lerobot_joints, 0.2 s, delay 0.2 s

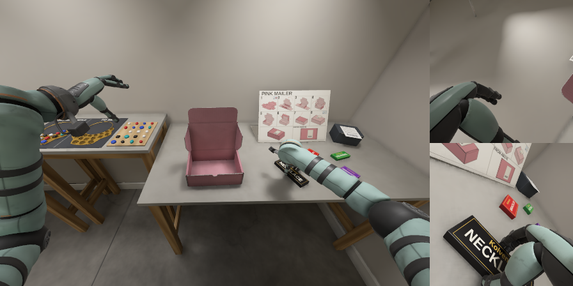R joints 58 49 -45 75 66 -112 132, 614 -372 15, 0 -1 -100, 42 -91 1, 44, tips 13 12 104, 18 69 105, 3 69 105. L joints 50 43 12 123 69 -93 45, 561 255 382, 68 -19 -71, -68 19 -71, 81, tips 13 10 103, 18 -89 104, 3 -89 105. Torso joints 210. Base. Camera 173 -2 544, 78 -2 -62, -2 -100 0
{"right_j1.pos": 57.7, "right_j2.pos": 49.0, "right_j3.pos": -45.5, "right_j4.pos": 74.9, "right_j5.pos": 65.9, "right_j6.pos": -112.3, "right_j7.pos": 132.1, "right_grip.pos": 55, "right_thumb_x.pos": 12.8, "right_thumb_y.pos": 12.0, "right_thumb_z.pos": 104.4, "right_index_x.pos": 17.9, "right_index_y.pos": 68.9, "right_index_z.pos": 104.9, "right_middle_x.pos": 3.3, "right_middle_y.pos": 69.3, "right_middle_z.pos": 105.1, "left_j1.pos": 49.8, "left_j2.pos": 43.0, "left_j3.pos": 11.8, "left_j4.pos": 123.2, "left_j5.pos": 69.3, "left_j6.pos": -92.7, "left_j7.pos": 45.0, "left_grip.pos": 100, "left_thumb_x.pos": 13.4, "left_thumb_y.pos": 10.3, "left_thumb_z.pos": 103.3, "left_index_x.pos": 17.9, "left_index_y.pos": -89.0, "left_index_z.pos": 104.3, "left_middle_x.pos": 3.3, "left_middle_y.pos": -89.1, "left_middle_z.pos": 105.4, "t1.pos": 210.1, "forward.pos": 0.0, "left.pos": 0.0, "turn_left.pos": 0.0}

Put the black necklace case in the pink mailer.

{"right_j1.pos": 58.8, "right_j2.pos": 50.5, "right_j3.pos": -43.6, "right_j4.pos": 79.8, "right_j5.pos": 70.1, "right_j6.pos": -118.2, "right_j7.pos": 133.5, "right_grip.pos": 36, "right_thumb_x.pos": 13.7, "right_thumb_y.pos": 31.4, "right_thumb_z.pos": 100.4, "right_index_x.pos": 16.9, "right_index_y.pos": 54.9, "right_index_z.pos": 102.9, "right_middle_x.pos": 3.3, "right_middle_y.pos": 59.3, "right_middle_z.pos": 103.1, "left_j1.pos": 49.8, "left_j2.pos": 43.0, "left_j3.pos": 11.8, "left_j4.pos": 123.2, "left_j5.pos": 69.3, "left_j6.pos": -92.7, "left_j7.pos": 45.1, "left_grip.pos": 100, "left_thumb_x.pos": 13.2, "left_thumb_y.pos": 9.7, "left_thumb_z.pos": 103.6, "left_index_x.pos": 18.4, "left_index_y.pos": -90.4, "left_index_z.pos": 103.9, "left_middle_x.pos": 3.3, "left_middle_y.pos": -89.0, "left_middle_z.pos": 105.4, "t1.pos": 210.1, "forward.pos": 0.0, "left.pos": 0.0, "turn_left.pos": 0.0}
